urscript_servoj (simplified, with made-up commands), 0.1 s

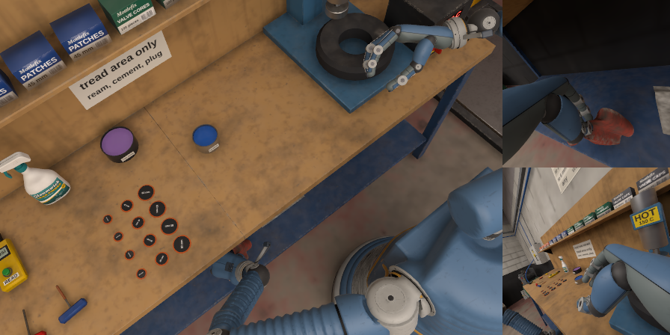R joints 148 74 46 126 -23 -22 6, 511 -140 1119, -13 86 -49, 90 31 30, 46, tips 26 39 198, 37 110 200, 8 110 200, -22 112 194. L joints 74 67 50 109 3 53 -41, 537 510 397, 14 -12 -98, -79 -62 -4, 0, tips 28 -61 196, 38 -86 199, 7 -86 199, -22 -82 194. Torso joints 62. Camera 55 566 2170, 40 -19 -90, -60 -80 -9
right: servoj([2.5866, 1.2925, 0.7982, 2.2074, -0.3995, -0.3758, 0.1080])
right: rq_move(179)
right: set_thumb([0.026, 0.039, 0.198])
right: set_index([0.037, 0.110, 0.200])
right: set_middle([0.008, 0.110, 0.200])
right: set_ring([-0.022, 0.112, 0.194])
left: servoj([1.2863, 1.1680, 0.8719, 1.9030, 0.0455, 0.9255, -0.7157])
left: rq_move(255)
left: set_thumb([0.028, -0.061, 0.196])
left: set_index([0.038, -0.086, 0.199])
left: set_middle([0.007, -0.086, 0.199])
left: set_ring([-0.022, -0.082, 0.194])
set_torso([0.062])

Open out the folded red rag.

right: servoj([2.5893, 1.2898, 0.7952, 2.2084, -0.4028, -0.3734, 0.1113])
right: rq_move(180)
right: set_thumb([0.026, 0.039, 0.199])
right: set_index([0.037, 0.111, 0.200])
right: set_middle([0.007, 0.110, 0.200])
left: servoj([1.3108, 1.3730, 0.8700, 2.0714, -0.1142, 0.8493, -0.6972])
left: set_thumb([0.029, -0.077, 0.190])
left: set_index([0.037, -0.073, 0.194])
left: set_middle([0.007, -0.080, 0.196])
